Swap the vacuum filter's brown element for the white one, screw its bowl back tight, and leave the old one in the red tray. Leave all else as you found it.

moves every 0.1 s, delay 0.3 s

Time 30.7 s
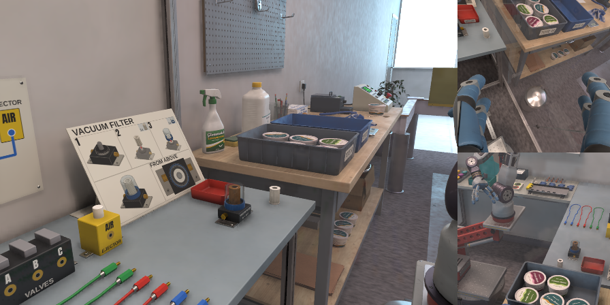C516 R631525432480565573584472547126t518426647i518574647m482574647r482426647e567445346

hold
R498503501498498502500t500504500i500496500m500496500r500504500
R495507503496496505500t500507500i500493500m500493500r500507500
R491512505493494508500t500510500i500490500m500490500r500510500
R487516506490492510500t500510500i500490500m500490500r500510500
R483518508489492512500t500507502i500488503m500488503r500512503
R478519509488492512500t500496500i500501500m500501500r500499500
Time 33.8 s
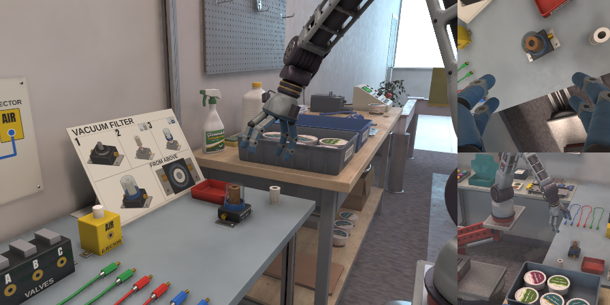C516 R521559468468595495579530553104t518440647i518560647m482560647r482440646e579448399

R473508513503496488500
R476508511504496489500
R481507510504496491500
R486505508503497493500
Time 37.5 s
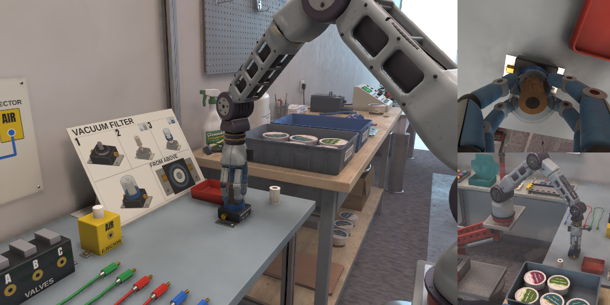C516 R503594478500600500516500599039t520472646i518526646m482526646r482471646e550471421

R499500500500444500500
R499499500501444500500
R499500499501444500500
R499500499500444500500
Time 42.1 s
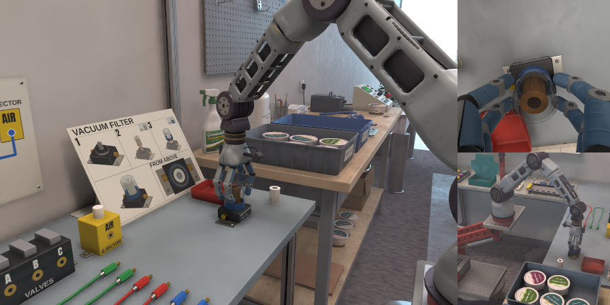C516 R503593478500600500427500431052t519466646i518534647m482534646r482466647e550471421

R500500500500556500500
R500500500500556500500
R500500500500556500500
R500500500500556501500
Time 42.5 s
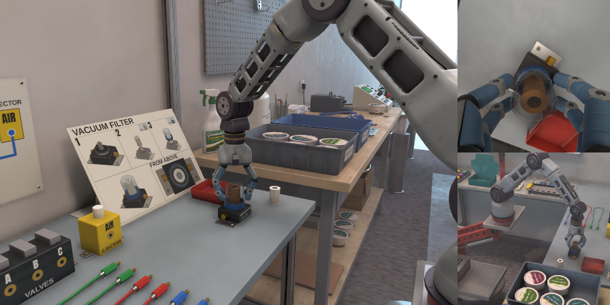C516 R503593478500600500400500506053t519466647i518534647m482534646r482466647e550471421

R500500500500556501500
R500500500500556500500
R500500500500555500500
R500500500500555500500
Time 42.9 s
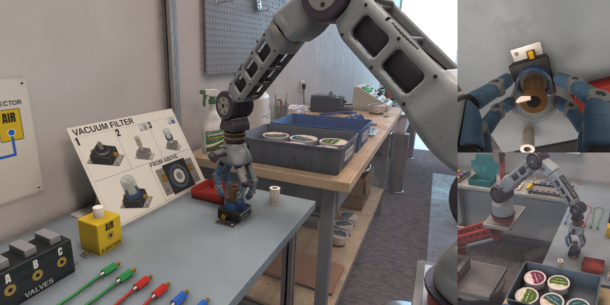C516 R503593478500600500437500578053t519466647i518534647m482534646r482466647e550471421

R500500500500556500500
R500500500500556500500
R500500500500556500500
R500500500500556500500
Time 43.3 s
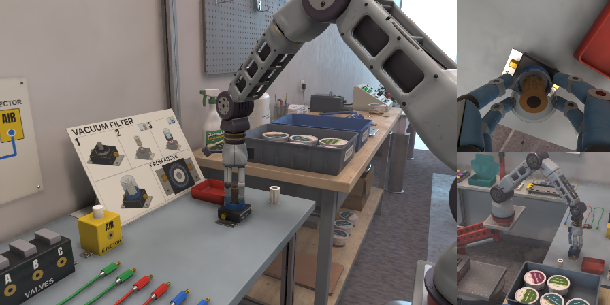C516 R503593478500600500513500599053t519466647i518534647m482534646r482466647e550471421

R500500500500556500500
R500500500500556501500
R500500500500556501500
R500500500500556500500
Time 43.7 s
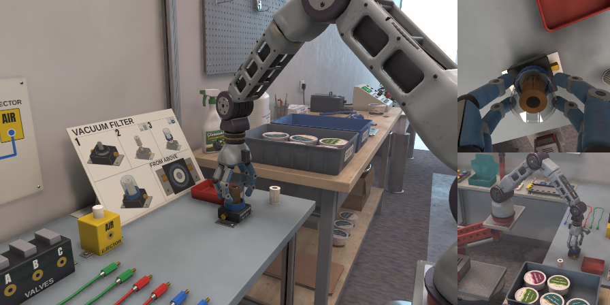C516 R503593478500600500582500558053t519466647i518534647m482534646r482466647e550471421

R500500500500552500500
R500500500500545500500
R500500500500531500500
R500500500500514500500
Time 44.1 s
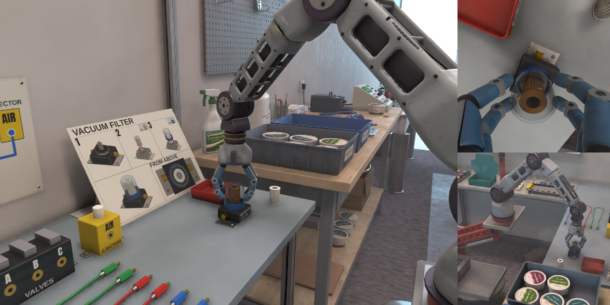C516 R503593478500600500598500479053t519466647i518534647m482534646r482466647e550471421

hold
hold
R500500500500500500500t500503500i500498500m500498500r500502500
Rt500506500i500494500m500495500r500506500
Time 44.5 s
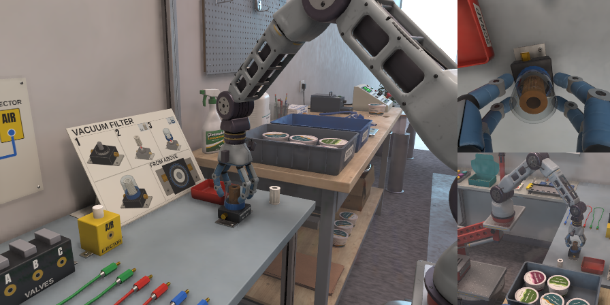C516 R503593478500600500578500438053t519466647i518534647m482534646r482466647e550471421

Rt500509500i500491500m500491500r500509500
R500500500500498500500t500506500i500495500m500495500r500505500
R500500500500488500500t500501500i500499500m500499500r500501500
R500500500500475500500t499513496i500483495m500483495r500518495
R500500500500461500500t499525491i500466487m500466487r500535486
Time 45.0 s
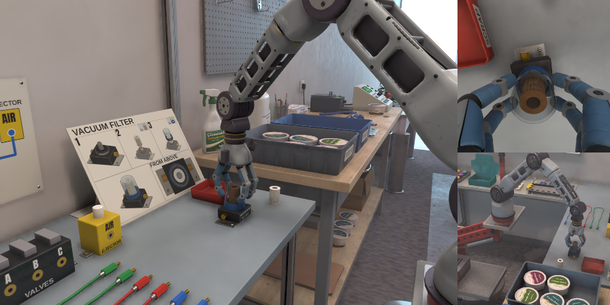C516 R503593478500600500578500437044t519470647i518530647m482531646r482469647e550471421

R500500500500450499500t499533485i500456478m500455478r500546477
R500499500500445499500r500544478
R500499500500444500500m500457479
R500499500500444500500
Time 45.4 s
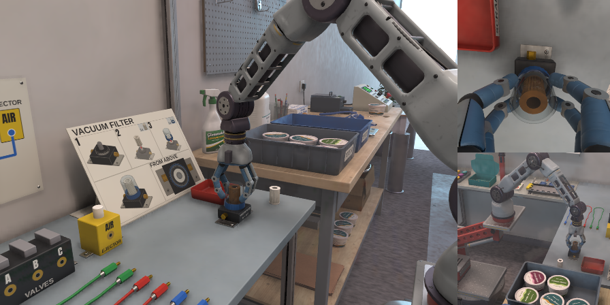C516 R502593478500600500594500467039t519473647i518528646m482529646r482471647e550471421

R501499500500444500500
R501499500500444500500
R501499500500444500500
R501499500500444500500
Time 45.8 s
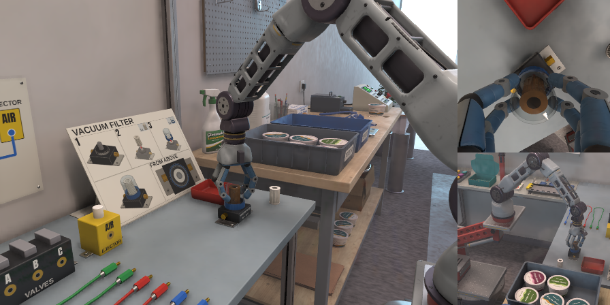C516 R502593478500600500589500546038t519474646i518527646m482528646r482472646e550471421

R501499500500444500500
R501499500500443500500
R501499500500443500500
R501499500500444500500
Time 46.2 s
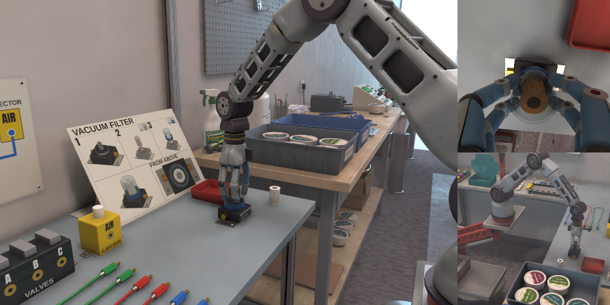C516 R502593478500600500527500596038t519474646i518527646m482528646r482472646e550471421

R501499500501444500500
R501499501501444500500
R501499501500444500500
R500499501500444500500
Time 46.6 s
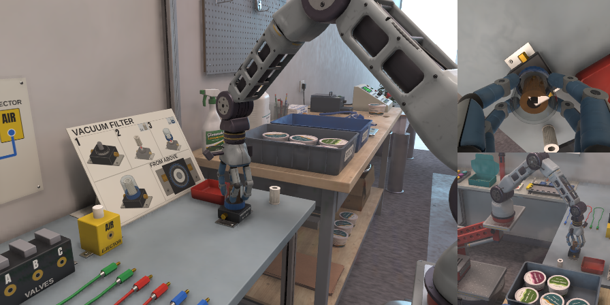C516 R502593478500600500447500585038t519474646i518527646m482528646r482472646e550471421

R500499501500444500500
R500499501501444500500
R500499501501444500500
R500499501500444500500
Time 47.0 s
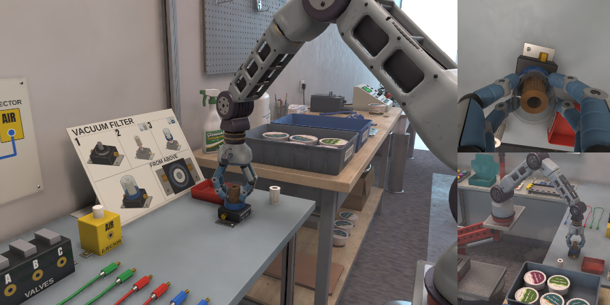C516 R502593478500600500402500519038t519474646i518527646m482528646r482473646e550471421

R500499501500444500500
R500498500501444500500
R500498500501444500500
R500498500500444500500
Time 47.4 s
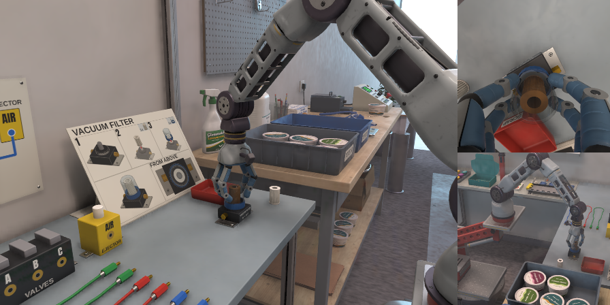C516 R503593478500600500419500441038t519474646i518527646m482528646r482473646e550471421

R500498500500445500500
R500497500501450500500
R500497500501458500500
R500497500500475500500
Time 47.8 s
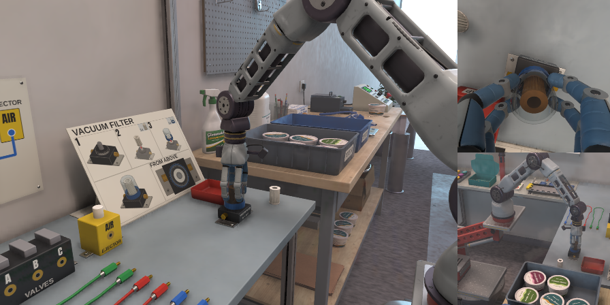C516 R503593478500600500488500401038t519474646i518527646m482528646r482472646e550471421

hold
hold
hold
R500500500500500500500
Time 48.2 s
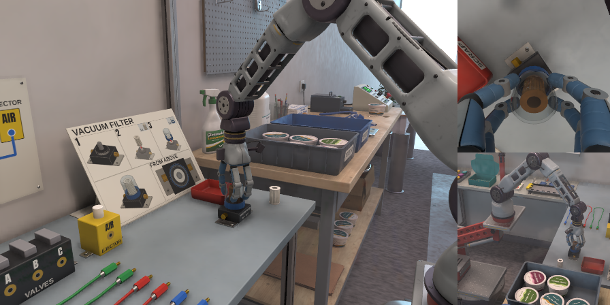C516 R503593478500600500545500411038t519474646i518527646m482528646r482472646e550471421

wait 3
R500498500t499519494i500472490m500472490r500528490
Rt500503499i500495499m500495499r500505499
R500497499t500499500i500500501m500500501r500500501
Ri500501500m500501500r500499500
hold
R500499500500502500500t500500499i500500499m500500499r500500499
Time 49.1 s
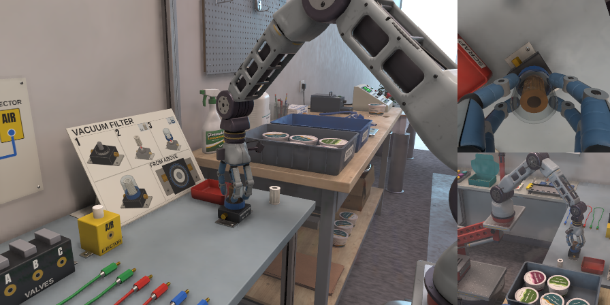C516 R503593478500600500545499411040t519473646i518529646m482530646r482471647e550471421

R500499500500512500500t500497499i500503499m500503499r500498499
R500500500500525500500t499495500i500505500m500505500r500496500
R500501500500539500500t499495500i500506500r500495500
R500501500500550500500i500503500m500502500r500497500
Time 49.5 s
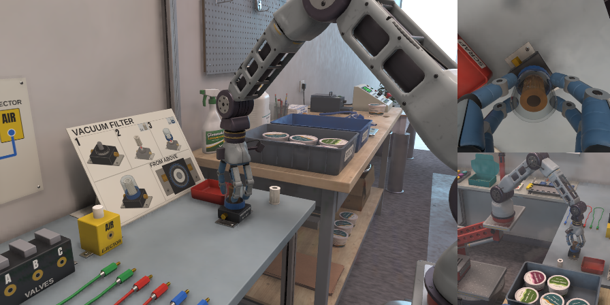C516 R502592478500600500543500410044t519470646i518530646m482531646r482469647e550471421

R500501500500555500500t500499500r500499500
R500501499500556500500
R500501499500556500500
R500500500500556500500
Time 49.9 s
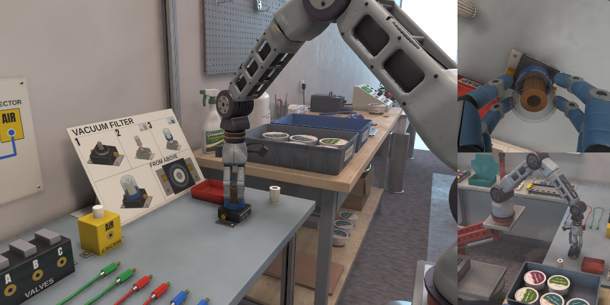C516 R502593478500600500483500401054t518465646i518535646m482535646r482465646e550471421

R500500501500556500500
R500500500500556500500
R500500500500556500500
R500500500500556501500
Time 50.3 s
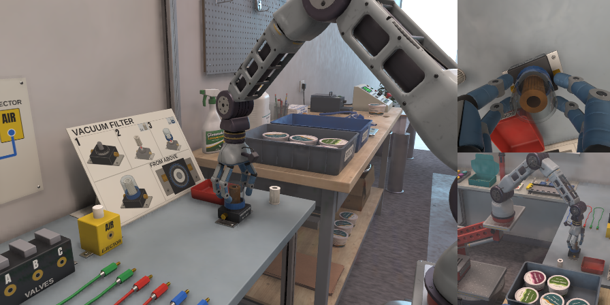C516 R502593478500600500416500445054t519465646i518535646m482535646r482465646e550471421

R500500500500556501500
R500500500500556500500
R500500500499556500500
R500500500500556501500
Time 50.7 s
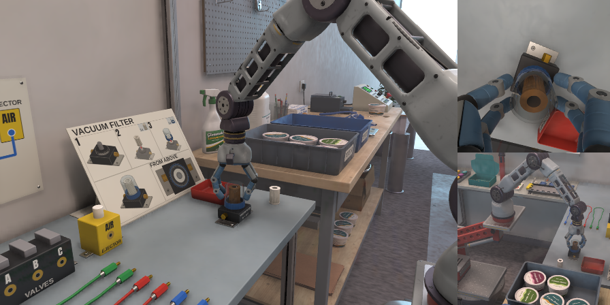C516 R502593478500600500403500524054t519465646i518535646m482535646r482465646e550471421

R500500500500556500500
R500500500500556500500
R500500500500556500500
R500500500500556500500
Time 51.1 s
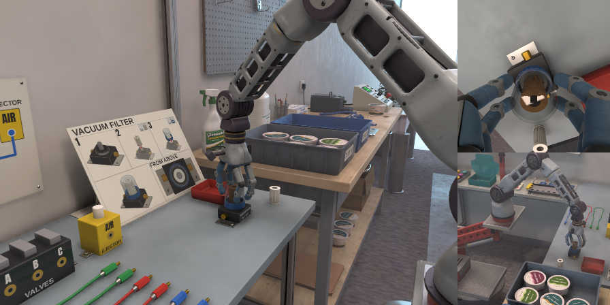C516 R503593478500600500452500588054t519465646i518535646m482535646r482465646e550471421

R500500500500556501500
R500500500500556501500
R500500500500556500500
R500500500500556500500
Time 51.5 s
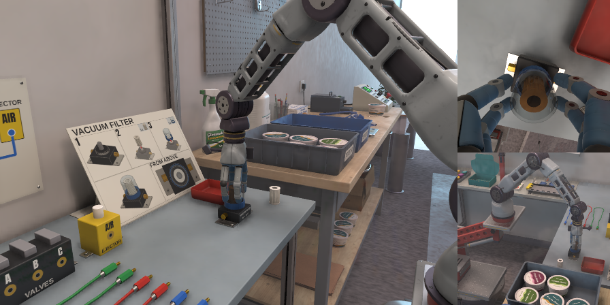C516 R502593478500600500531500595054t519465646i518535646m482535646r482465646e550471421

R500500500500556500500
R500500500500556500500
R500500500500556500500
R500500500500555500500
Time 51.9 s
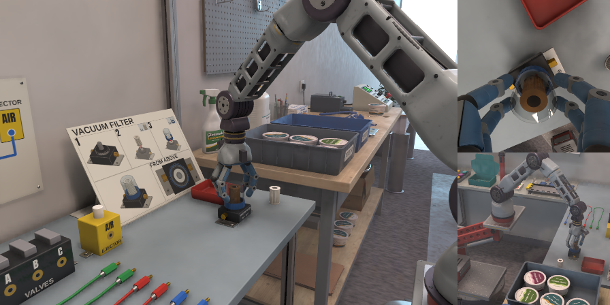C516 R502593478500600500591500542054t519465646i518535646m482535646r482465646e550471421

R500500500500550500500
R500500500500541500500
R500500500500524500500
R500500500500509500500
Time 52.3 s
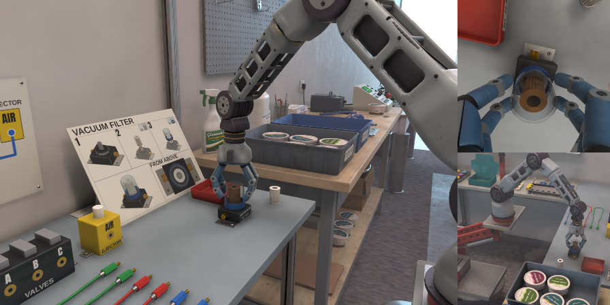C516 R502593478500600500593500463054t519465646i518535646m482535646r482465646e550471421

hold
hold
Rt500501500i500499500m500499500r500502500
Rt500504500i500495500m500495500r500505500
